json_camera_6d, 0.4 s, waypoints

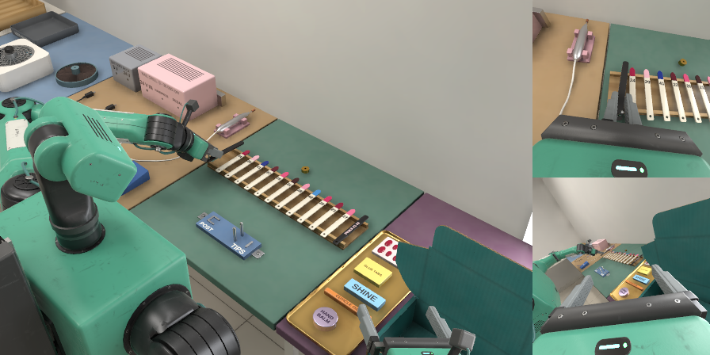R 213 221 968, -15 -50 85, 98 7 21, 110. L -138 -69 1636, 58 21 79, 66 46 -60, 13. Base. Camera 1030, -3 -78 -63
{"right": {"position": [0.213, 0.221, 0.968], "rotation": [0.166, -0.861, -0.482, 0.975, 0.070, 0.211], "gripper": 0.110}, "left": {"position": [-0.138, -0.069, 1.636], "rotation": [0.485, -0.866, -0.125, 0.659, 0.455, -0.599], "gripper": 0.013}, "base": [0.000, 0.000, 0.000]}

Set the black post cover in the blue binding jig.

{"right": {"position": [0.213, 0.221, 0.967], "rotation": [0.165, -0.860, -0.482, 0.975, 0.069, 0.210], "gripper": 0.110}, "left": {"position": [-0.129, -0.055, 1.570], "rotation": [0.615, -0.707, -0.348, 0.256, 0.597, -0.760], "gripper": 0.009}, "base": [0.000, 0.000, 0.000]}
